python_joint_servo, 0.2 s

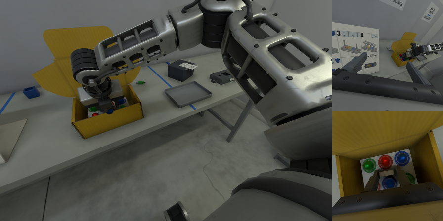R joints 112 13 -113 95 -100 66 85, 520 -13 48, 49 0 -87, 0 -100 0, 46. L joints 3 60 61 123 -72 86 -1, 339 368 286, 80 -53 -29, -53 -84 9, 110. Torso joints 257. Base. Head -28 42. Camera 114 -39 337, 66 -35 -67, -47 -88 0
right.servo_j([1.958, 0.231, -1.972, 1.659, -1.737, 1.160, 1.486])
right.gripper.move(0.046)
left.servo_j([0.053, 1.054, 1.070, 2.144, -1.256, 1.502, -0.013])
left.gripper.move(0.110)
torso.move(0.257)
base.move(0.000, 0.000, 0.000)
head.move(-0.489, 0.731)

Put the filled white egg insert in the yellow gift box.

right.servo_j([1.958, 0.230, -1.972, 1.657, -1.735, 1.161, 1.483])
left.servo_j([0.205, 1.039, 0.913, 2.077, -1.256, 1.483, -0.048])
torso.move(0.256)
